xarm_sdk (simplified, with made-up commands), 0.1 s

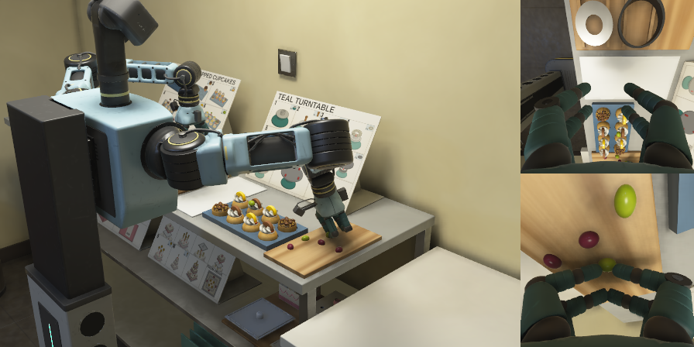R 533 -220 20, 26 -13 -96, 43 90 0, 10, tips 19 -13 108, 19 13 109, -19 6 108, -19 -6 108. L 412 254 165, 0 0 -100, 100 0 0, 43, tips 19 30 131, 19 -30 131, -19 -30 131, -19 29 131. Base. Camera -552 -1180 774, 60 70 -37, 76 -65 -1
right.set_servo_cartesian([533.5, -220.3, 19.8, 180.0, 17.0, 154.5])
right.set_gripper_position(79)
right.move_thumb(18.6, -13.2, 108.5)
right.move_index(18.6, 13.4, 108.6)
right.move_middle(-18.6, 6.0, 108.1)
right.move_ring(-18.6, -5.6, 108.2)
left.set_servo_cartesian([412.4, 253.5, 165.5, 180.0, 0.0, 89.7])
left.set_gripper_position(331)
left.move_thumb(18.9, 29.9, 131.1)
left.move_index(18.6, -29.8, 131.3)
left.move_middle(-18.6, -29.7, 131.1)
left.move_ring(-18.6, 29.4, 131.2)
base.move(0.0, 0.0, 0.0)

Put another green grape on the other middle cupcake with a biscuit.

right.set_servo_cartesian([533.1, -220.1, 23.7, 180.0, 17.0, 154.5])
right.set_gripper_position(0)
right.move_thumb(18.6, -9.4, 106.4)
right.move_index(18.6, 6.5, 104.6)
right.move_middle(-18.6, 0.0, 104.1)
right.move_ring(-18.6, -0.1, 104.3)
left.set_servo_cartesian([412.5, 253.6, 165.4, 180.0, -0.1, 89.7])
left.move_thumb(18.9, 30.0, 131.1)
left.move_middle(-18.6, -29.4, 131.1)
left.move_ring(-18.6, 29.2, 131.2)
base.move(0.0, 0.1, 0.0)
